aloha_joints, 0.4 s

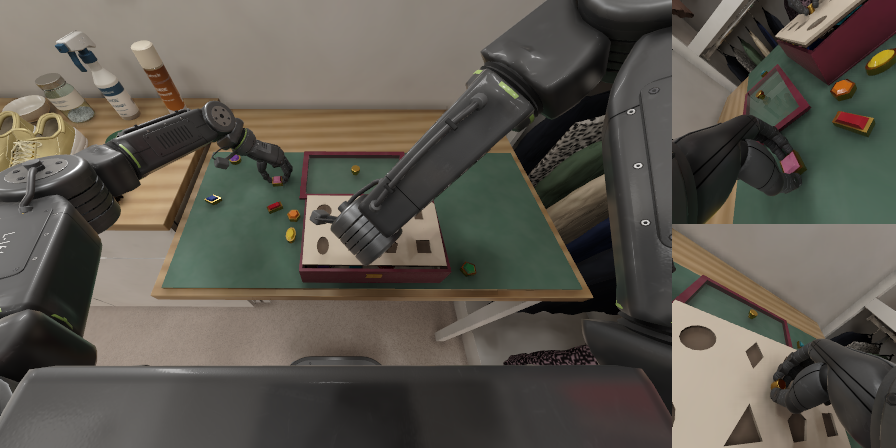R joints 121 7 -133 134 63 -79 159, 399 -76 99, 11 -1 -99, 87 -48 10, 8, tips 13 30 104, 20 50 105, 6 50 105, -9 35 47, -18 35 43. L joints 75 35 -91 61 122 -59 -72, 596 157 27, 0 -3 -100, -11 99 -3, 25, tips 12 -19 105, 20 -57 106, 5 -56 106, -8 -34 56, -18 -33 50. Torso joints 742. Base. Head 0 57. Camera 124 0 538, 54 0 -84, 0 -100 0
[1.317, 0.610, -1.584, 1.064, 2.122, -1.025, -1.254, 0.31, 0.012, -0.019, 0.105, 0.020, -0.057, 0.106, 0.005, -0.056, 0.106, -0.008, -0.034, 0.056, -0.018, -0.033, 0.050, 2.116, 0.115, -2.328, 2.341, 1.108, -1.372, 2.769, 0.09, 0.013, 0.030, 0.104, 0.020, 0.050, 0.105, 0.006, 0.050, 0.105, -0.009, 0.035, 0.047, -0.018, 0.035, 0.043, 0.742, 0.000, 0.000, 0.000, -0.001, 1.000]

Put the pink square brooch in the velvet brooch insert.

[1.316, 0.612, -1.585, 1.066, 2.122, -1.025, -1.254, 0.10, 0.013, -0.033, 0.102, 0.019, -0.051, 0.104, 0.005, -0.052, 0.104, -0.008, -0.034, 0.053, -0.018, -0.033, 0.048, 2.093, 0.139, -2.332, 2.321, 1.127, -1.322, 2.716, 0.00, 0.013, 0.038, 0.101, 0.019, 0.045, 0.103, 0.005, 0.044, 0.103, -0.009, 0.036, 0.047, -0.018, 0.035, 0.043, 0.742, 0.000, 0.000, 0.000, -0.001, 1.000]
